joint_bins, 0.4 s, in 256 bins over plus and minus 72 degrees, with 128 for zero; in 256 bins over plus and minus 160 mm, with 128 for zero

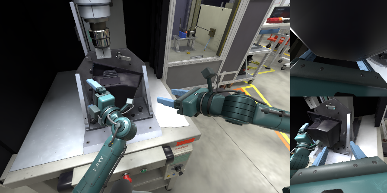R joints 44 71 -55 137 29 -34 -126, 458 -147 269, 76 56 -34, 57 -82 -9, 70. L joints 18 -4 -39 102 -78 -79 139, 532 133 247, 81 58 5, -9 20 -97, 107. Torso joints 476. Base. Head -9 40. Camera 114 -13 564, 76 -12 -64, -15 -99 0

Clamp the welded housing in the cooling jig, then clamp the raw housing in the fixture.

128 128 128 128 128 128 128 162 136 126 133 116 131 133 132 209 128 128 128 128 128 128
